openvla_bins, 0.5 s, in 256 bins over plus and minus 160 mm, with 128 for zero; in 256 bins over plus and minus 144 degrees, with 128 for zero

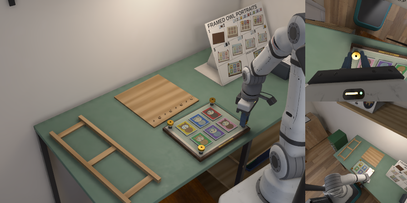R 364 77 1472, 0 78 63, -54 53 -65, 25. Base. Camera 1032, 0 -78 -63

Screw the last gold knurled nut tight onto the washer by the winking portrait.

128 127 128 128 121 123 92 128 128 128
